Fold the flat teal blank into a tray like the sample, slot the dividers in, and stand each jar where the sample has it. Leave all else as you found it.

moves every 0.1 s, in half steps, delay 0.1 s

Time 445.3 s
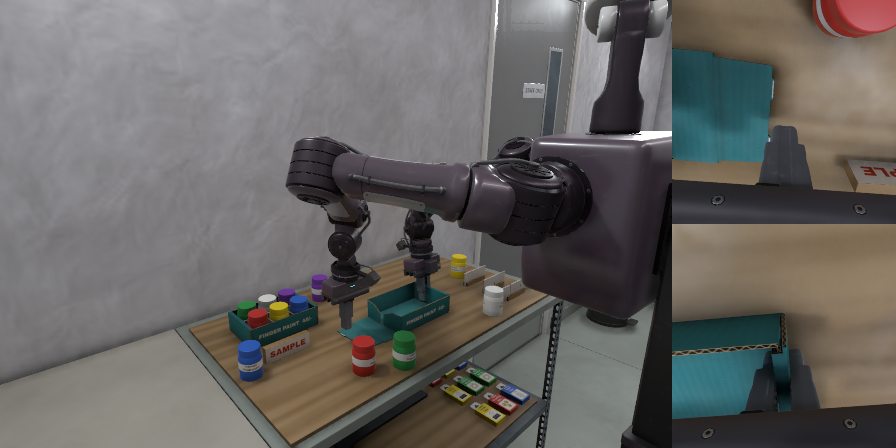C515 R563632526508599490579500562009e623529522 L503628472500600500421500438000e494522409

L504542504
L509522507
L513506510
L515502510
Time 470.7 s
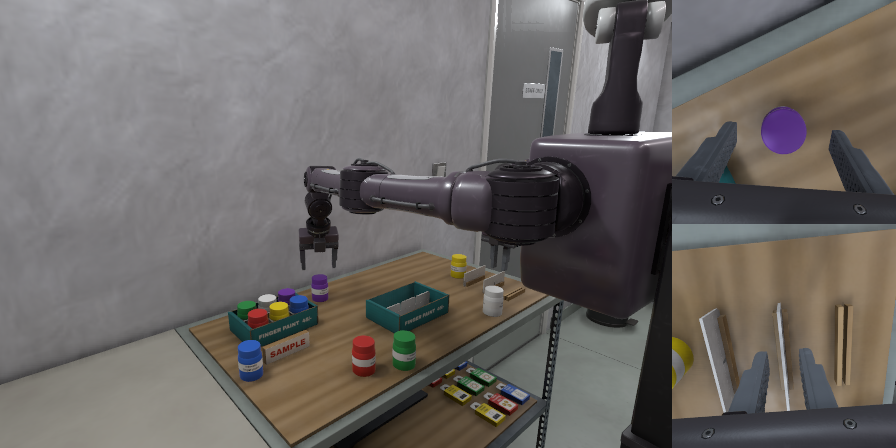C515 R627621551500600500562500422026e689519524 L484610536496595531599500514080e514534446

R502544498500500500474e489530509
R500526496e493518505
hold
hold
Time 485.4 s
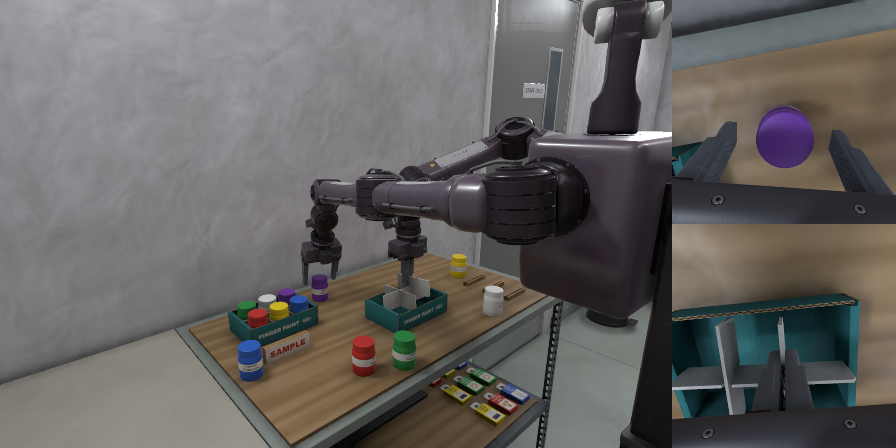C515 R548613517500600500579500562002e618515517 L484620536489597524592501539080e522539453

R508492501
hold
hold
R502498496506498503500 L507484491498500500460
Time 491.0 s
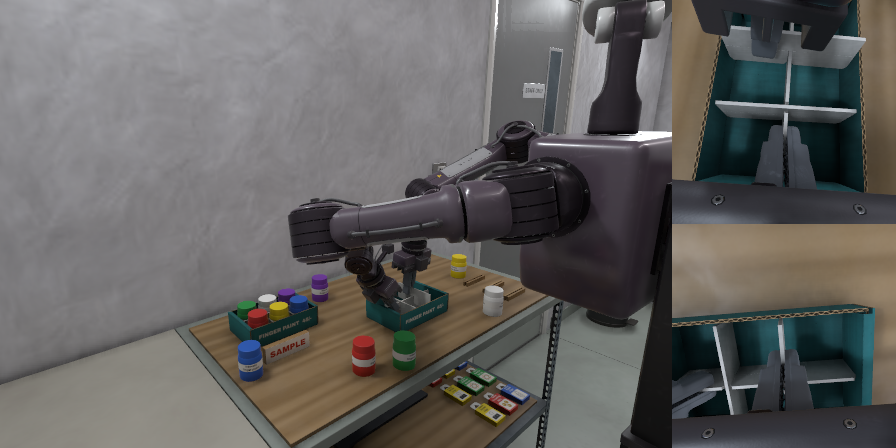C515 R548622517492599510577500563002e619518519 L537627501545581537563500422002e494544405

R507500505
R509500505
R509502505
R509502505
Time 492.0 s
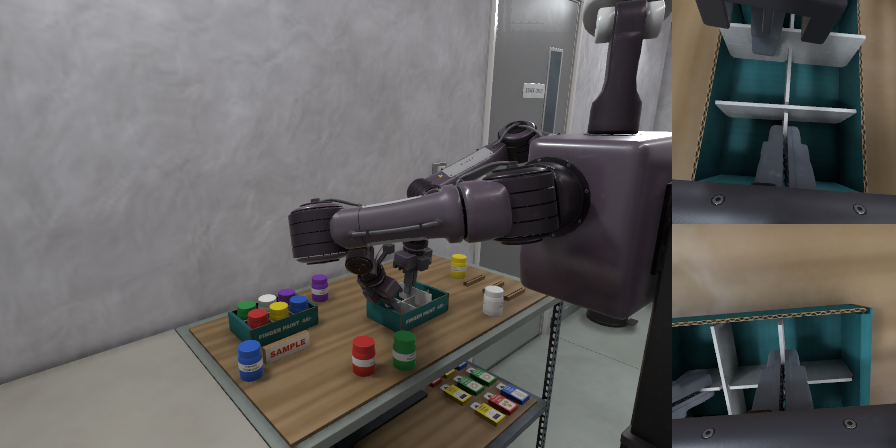C515 R549623518492599509578501563002e621518520 L537627501545581537563500422002e494544405

R509502505
hold
hold
hold
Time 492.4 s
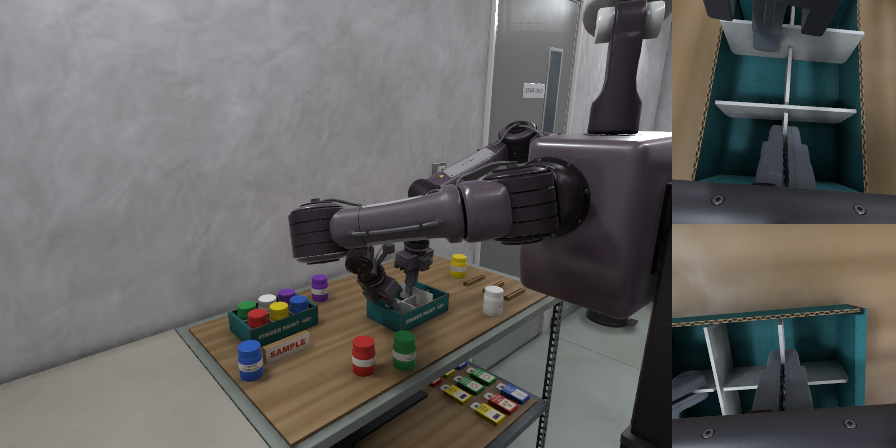C515 R550623518492599509578500563002e621518520 L537627501546581537563500422002e494544405

R504506500
R502512500
R500520500
R502526500
R504526500
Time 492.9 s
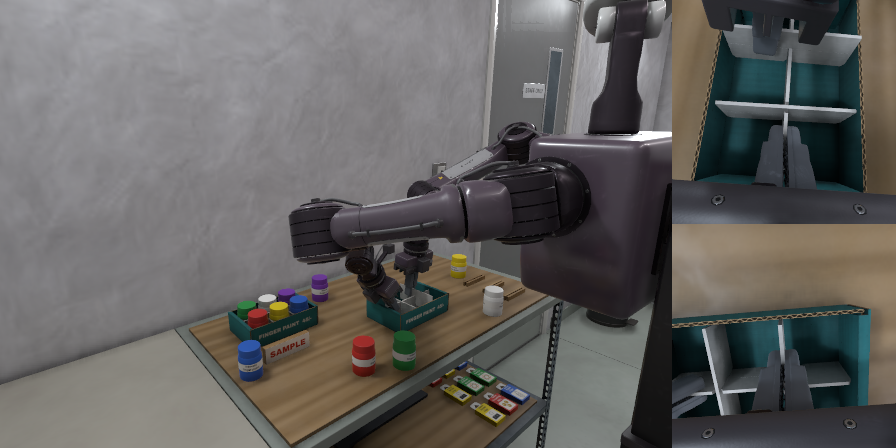C515 R550626518492599509578500563002e620520519 L537627501545581537563500422002e494544405

R504522500
R504514502
hold
hold
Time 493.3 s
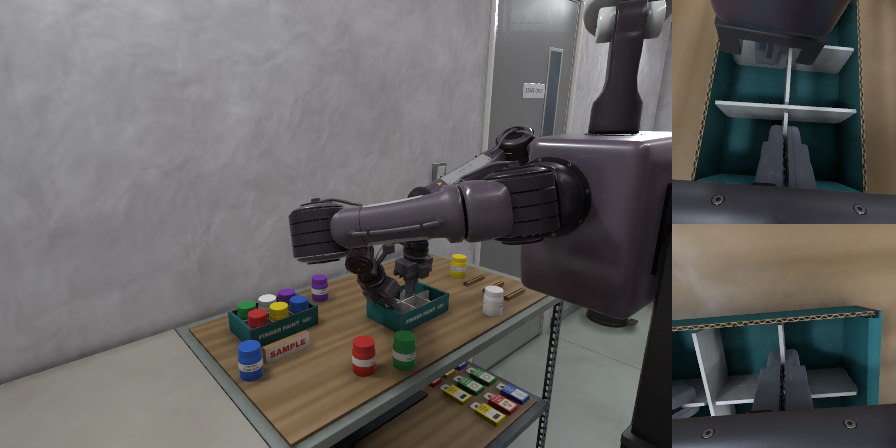C515 R550628518492599510578500563002e620522519 L537627501545581537563500422002e494544405

R504504502 L502498498500500498516
R504500502500500500514 L504498500
hold
R504498500 L504498498500502500500
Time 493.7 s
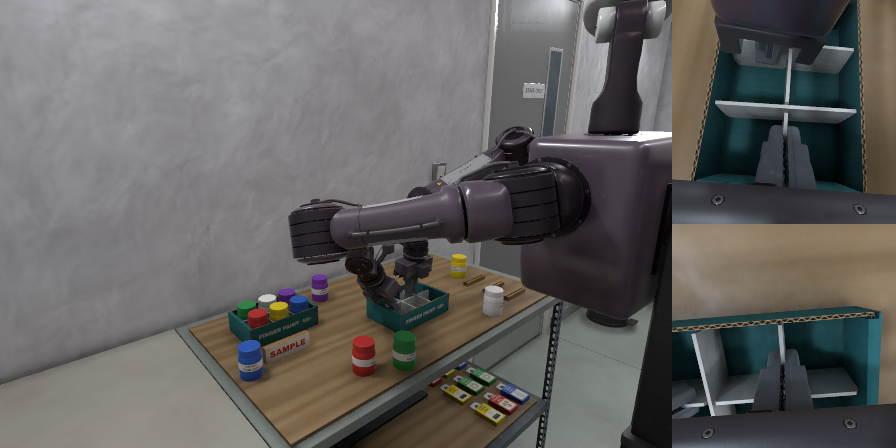C515 R550628518492599510578500563002e620522519 L537627501546581537563500422010e494544405

hold
R502500498
L502498500
R502494498 L500496498
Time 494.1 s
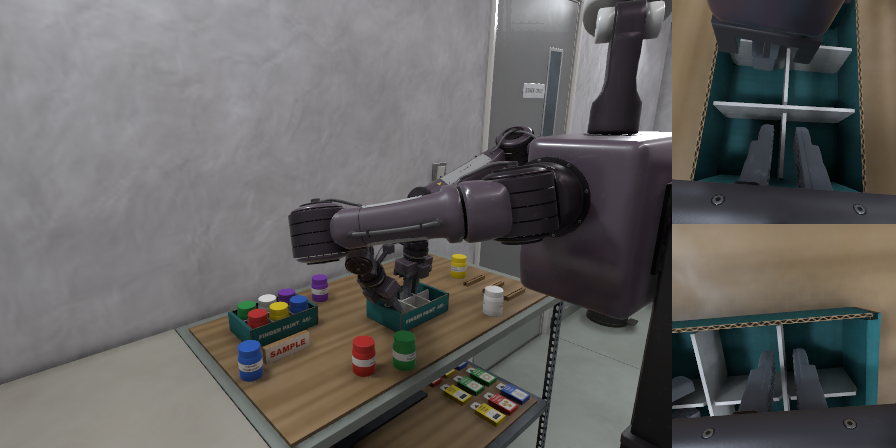C515 R550628518492599510578500563016e620522519 L537627501546581537562500422018e494544405

R502472498 L498482496
R504446498498500500540 L497466494500500502500
R508418499496502498540 L499452494495500507500e497470508
R517408496495506495540 L498444498488498513540e499458524
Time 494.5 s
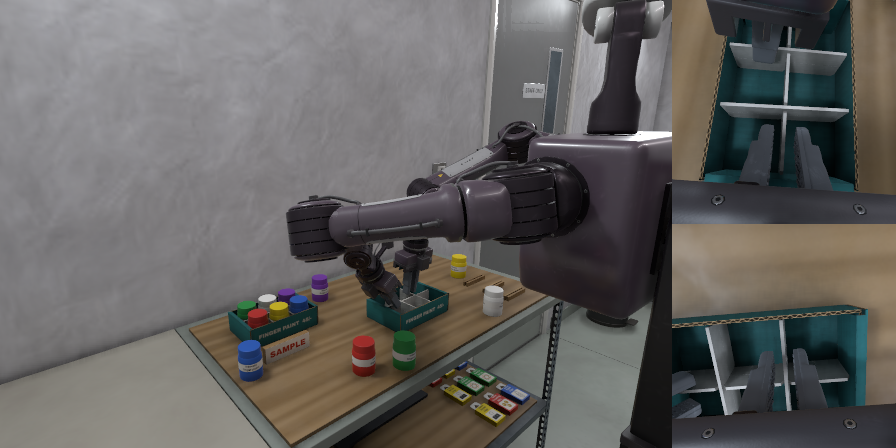C515 R550618518493599508578500563016e622515520 L536620500544582536563500422018e493541404

R554432488494520497540 L489434511480490520540e507452545
R595468483494536499540 L473432523475478521540
R615492481494544499540e587494532 L453454541476464515540
R619502478494548497539e589500528 L433486553479450508540
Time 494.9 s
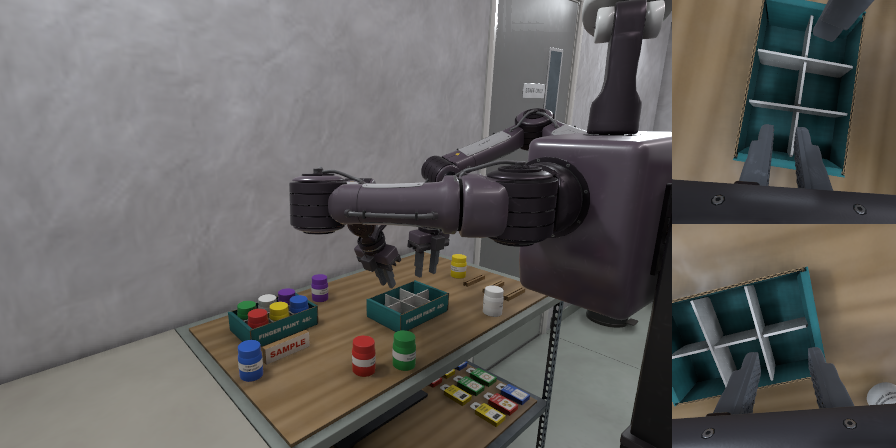C515 R567608515496600505590502543056e637510525 L530608505528592527575497433032e495531414

R618504475494548497500e590506523 L421500555483444504540
R616504475494548497500 L417502555487442505534
R616506475494548497500 L419502553489442507500
R609506476494544497500 L423502554491442507500
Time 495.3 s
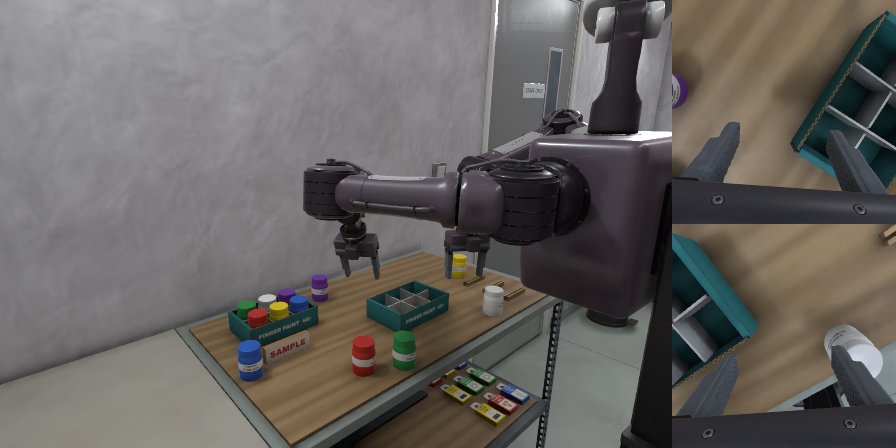C515 R592609511498600502600502508080e659512529 L512609517514596525596494472080e499530426

R589504482496534498500 L423500556495442507500
R562502487498524498500 L423502556497442506500
R531500492498512498500 L423502556499442506500
L426504550499446506500e569498582
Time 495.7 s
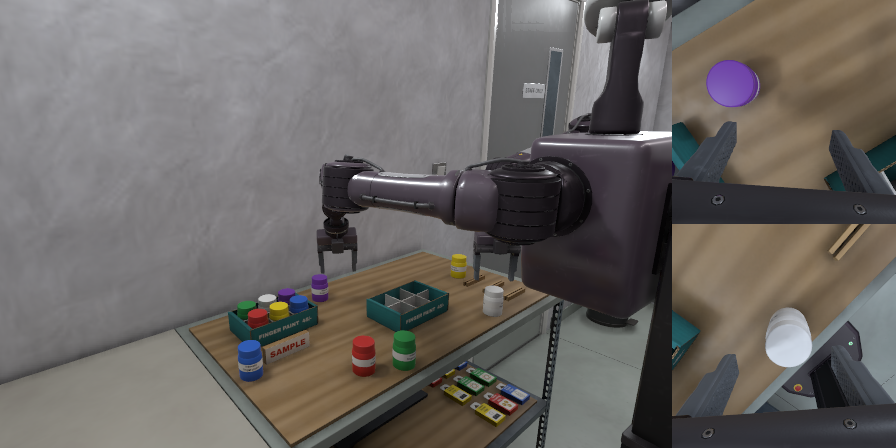C515 R607610508499600501599501488080e672515528 L495609530498597525599498516080e508531440

R498498498500500498500 L441504537502458504500e568498570
L459496527504470504500e564508556
L481498510502484504500
hold
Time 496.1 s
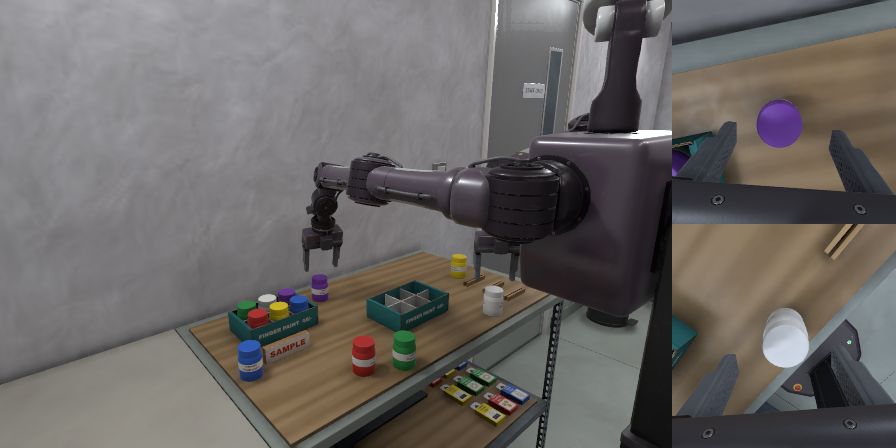C515 R606610508500600501599500488080e672514529 L485610536490597523592500539080e520531451

R500498496
hold
hold
hold
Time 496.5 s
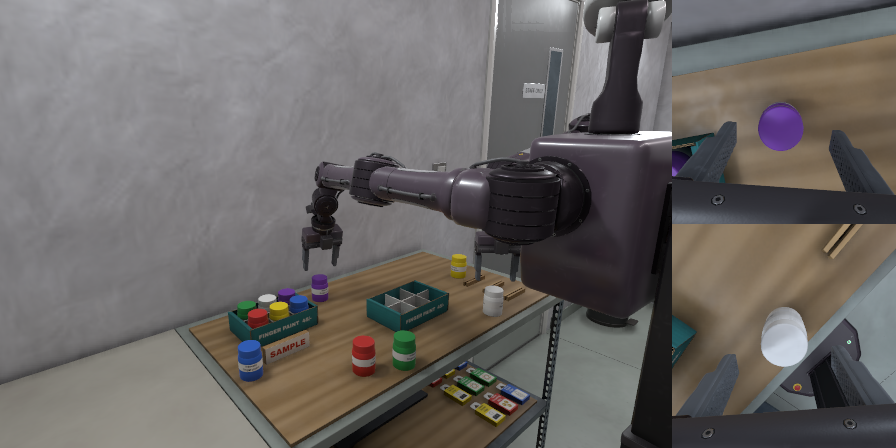C515 R606610508500600501599500488080e672514529 L485609536490597524592500539080e520531451

L503500494
R498500498
hold
hold
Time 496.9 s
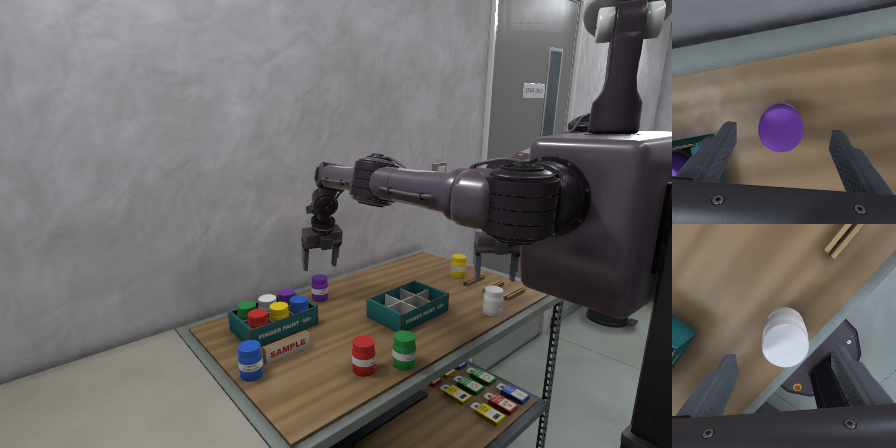C515 R606610508500600501599500488080e671514529 L485609537490597524592500539080e520531452

hold
L501520490506500501500
L501540490512500503500
L497548490
L499540494504500500462
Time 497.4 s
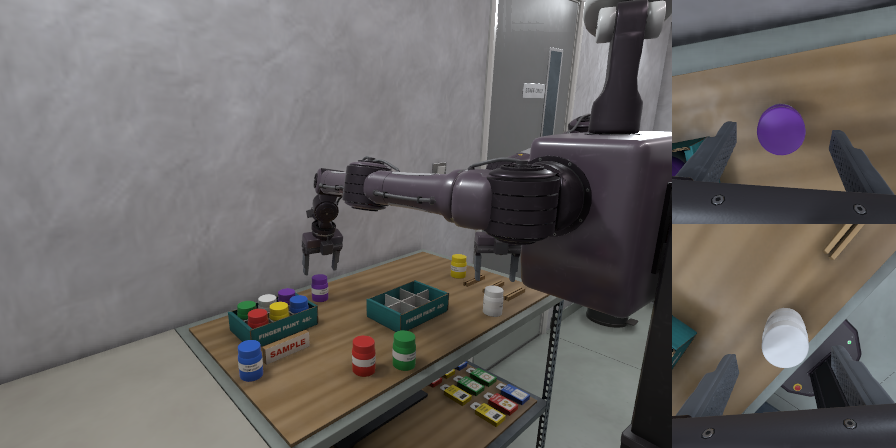C515 R606610508500600501599500488080e671515529 L485615536488595528592500539080e514535446

L504524496
L504506496
R502498498
hold
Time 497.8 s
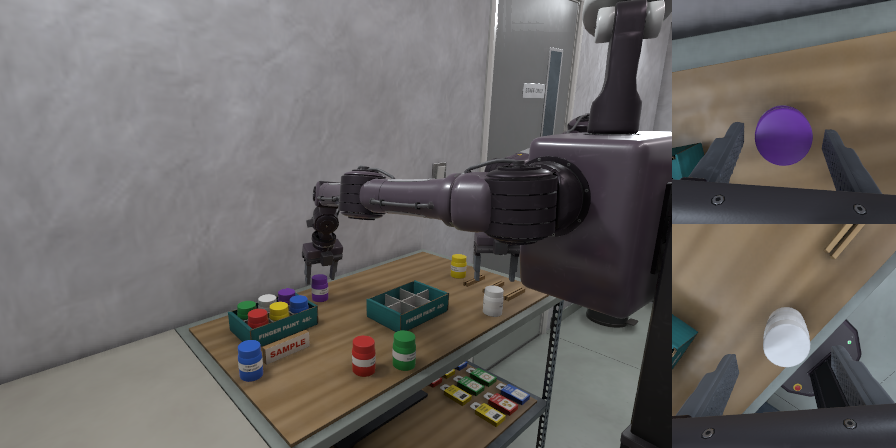C515 R606610508500600501599500488080e671514529 L485620536488595529592500539053e514537446

hold
L503494494500500500493
L505470495
L515444494500502500500
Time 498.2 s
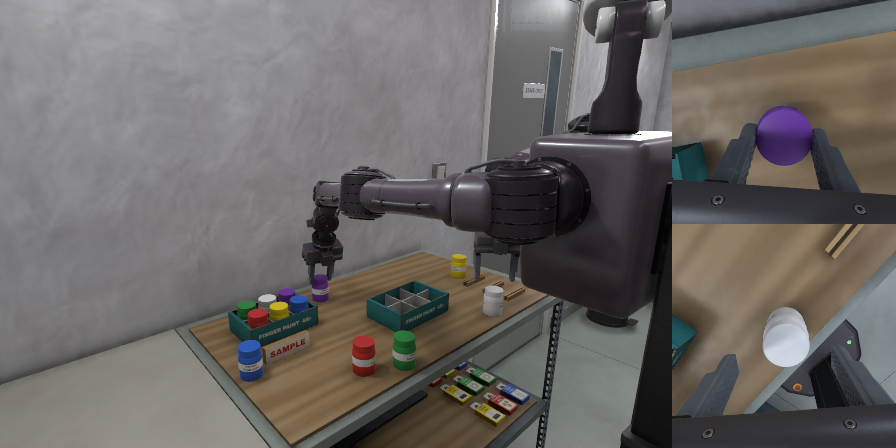C515 R606610508500600501599500488080e671514529 L485619536488595529592500539046e513536445

L548434487500510500500
L585438480498518500500e477464475
L607446476498522500500e482468478
L616454475498524500500e490476485
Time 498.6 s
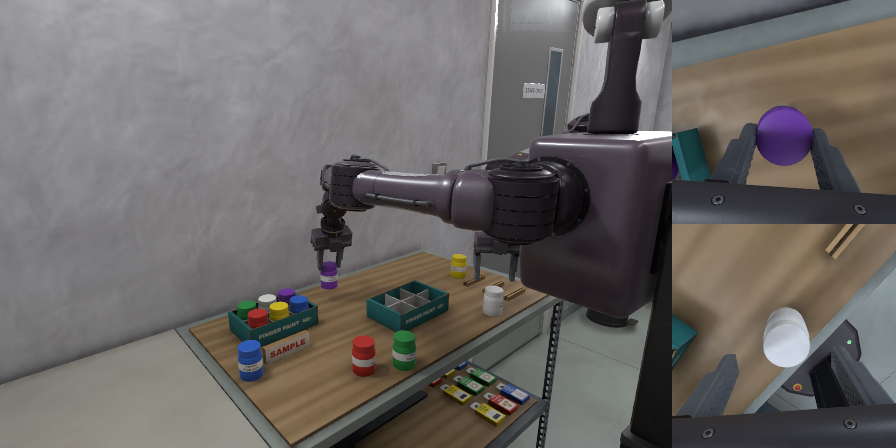C515 R606610508500600501599500488080e671514529 L498606534491595529595500530046e508528439

L617460477500524500500
L619462478500524500500
L619476478500526498500
L621492478500526498500
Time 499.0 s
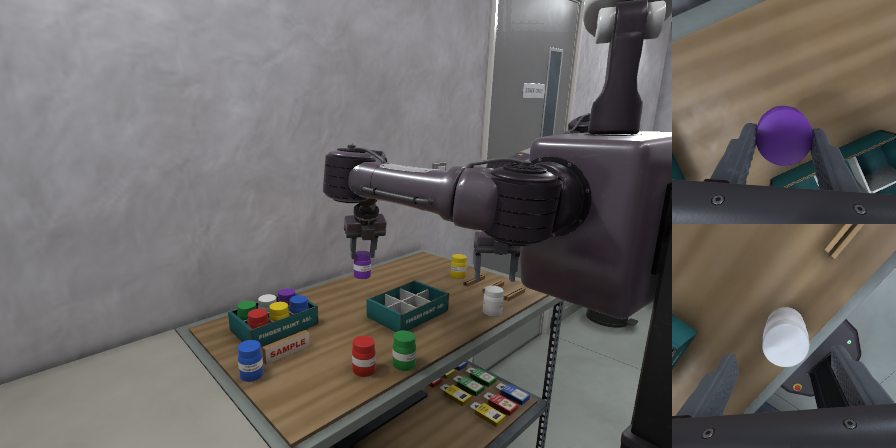C515 R606610508500600501599500488080e671515529 L523598529496595531599500512046e507525437

L622502476500526500500
L615504477500524500500e519502524
L593504483500518500500e520496522
L566504486502514498500
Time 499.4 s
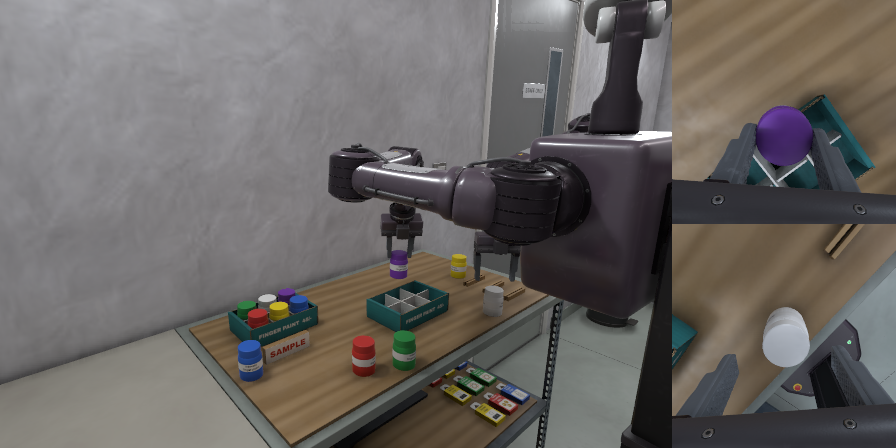C515 R606610508500600501599500488080e671514529 L549598525502595531600500494046e510525442

L531500490
L507498495500502500500
hold
hold
